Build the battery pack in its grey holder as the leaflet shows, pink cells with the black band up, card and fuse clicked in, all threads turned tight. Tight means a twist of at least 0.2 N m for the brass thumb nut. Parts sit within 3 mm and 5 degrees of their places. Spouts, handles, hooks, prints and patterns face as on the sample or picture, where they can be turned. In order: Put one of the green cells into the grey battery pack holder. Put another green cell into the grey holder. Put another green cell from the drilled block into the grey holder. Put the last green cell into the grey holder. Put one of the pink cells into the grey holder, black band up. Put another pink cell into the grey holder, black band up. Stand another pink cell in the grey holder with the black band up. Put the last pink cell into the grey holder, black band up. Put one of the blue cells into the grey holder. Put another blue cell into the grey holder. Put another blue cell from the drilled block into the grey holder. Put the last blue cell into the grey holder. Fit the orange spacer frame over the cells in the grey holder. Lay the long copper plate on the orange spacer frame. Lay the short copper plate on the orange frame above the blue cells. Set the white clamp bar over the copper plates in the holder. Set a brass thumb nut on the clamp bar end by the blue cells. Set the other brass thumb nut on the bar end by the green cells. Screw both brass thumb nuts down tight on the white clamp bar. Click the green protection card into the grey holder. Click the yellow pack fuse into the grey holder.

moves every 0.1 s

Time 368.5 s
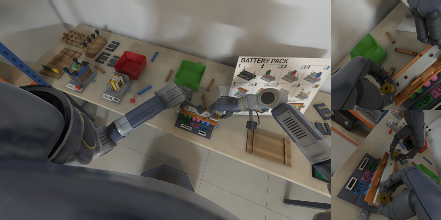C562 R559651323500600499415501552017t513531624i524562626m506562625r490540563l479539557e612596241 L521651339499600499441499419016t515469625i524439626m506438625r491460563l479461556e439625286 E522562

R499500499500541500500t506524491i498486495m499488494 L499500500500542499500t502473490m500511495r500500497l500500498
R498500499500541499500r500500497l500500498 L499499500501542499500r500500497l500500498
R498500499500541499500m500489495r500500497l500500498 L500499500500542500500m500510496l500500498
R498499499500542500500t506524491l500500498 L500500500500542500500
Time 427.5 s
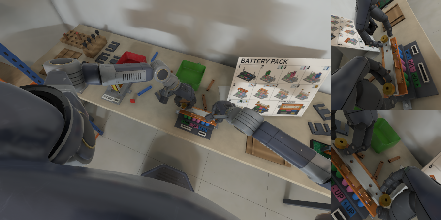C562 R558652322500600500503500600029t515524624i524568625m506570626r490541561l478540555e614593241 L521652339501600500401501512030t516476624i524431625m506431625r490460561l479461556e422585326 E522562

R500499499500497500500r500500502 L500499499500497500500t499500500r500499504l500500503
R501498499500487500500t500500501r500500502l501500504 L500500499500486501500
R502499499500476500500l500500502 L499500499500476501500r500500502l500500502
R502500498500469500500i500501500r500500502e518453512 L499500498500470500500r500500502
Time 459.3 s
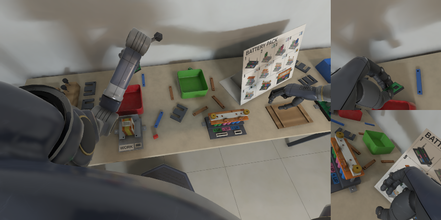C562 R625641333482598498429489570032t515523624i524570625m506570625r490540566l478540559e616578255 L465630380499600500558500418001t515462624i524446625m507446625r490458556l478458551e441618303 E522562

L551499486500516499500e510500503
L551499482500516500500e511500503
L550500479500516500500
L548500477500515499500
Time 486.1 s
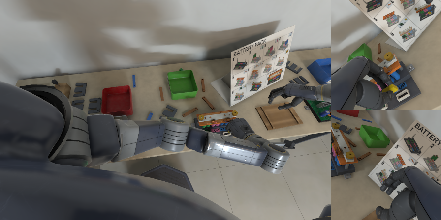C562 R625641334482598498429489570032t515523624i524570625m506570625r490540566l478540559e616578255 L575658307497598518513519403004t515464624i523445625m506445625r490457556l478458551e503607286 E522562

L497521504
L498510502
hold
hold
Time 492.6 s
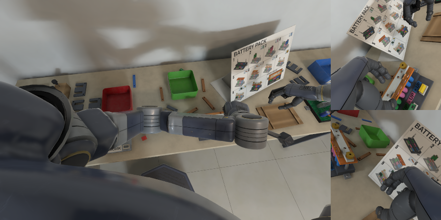C562 R625641333482598498429489570032t515523624i524570625m506570625r490540566l478540559e616578255 L563628307502600507462507408040t515481624i524426626m506426626r490460566l479461559e484613302 E522562

hold
L498499499
hold
hold
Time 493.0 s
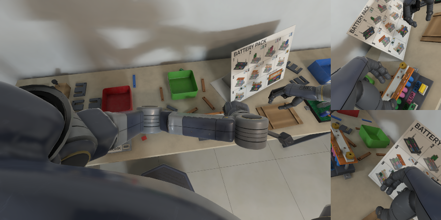C562 R625641333482598498429489570032t515523624i524570625m506570625r490540566l478540559e616578255 L563628307502600507462507408040t515481624i524426626m506426626r490460566l479461559e484613302 E522562

hold
hold
hold
hold
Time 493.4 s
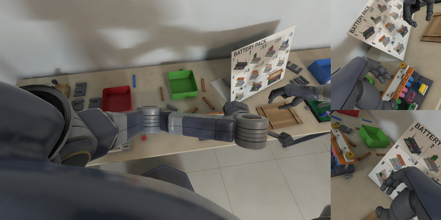C562 R625641333482598498429489570032t515523624i524570625m506570625r490540566l478540559e616578255 L563628307502600507462507408040t515481624i524426626m506426626r490460566l479461559e484613302 E522562

done
